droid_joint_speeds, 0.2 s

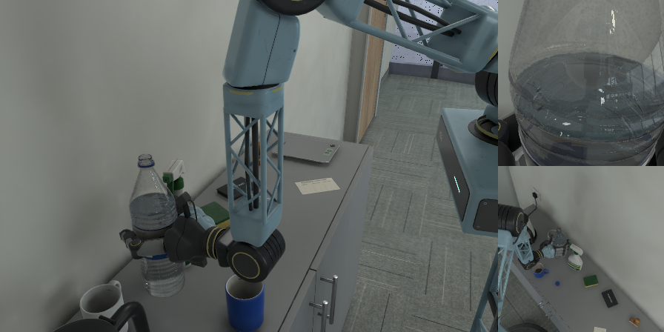R joints -29 62 1 118 43 -83 89, 767 191 183, 96 -23 -13, -24 -97 0, 45, tips 0 -38 174, 30 29 176, 0 31 177, -30 34 177. Torso joints 662. Camera 352 817 706, 24 -85 -48, -97 -26 -3

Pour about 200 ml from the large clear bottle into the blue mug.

[-0.13, -0.09, 0.08, 0.33, 0.14, -0.23, 0.02, 0.80, 0.000, 0.000, 0.000, 0.000, 0.000, 0.000, 0.000, 0.000, 0.000, 0.000, 0.000, 0.000, 0.000]
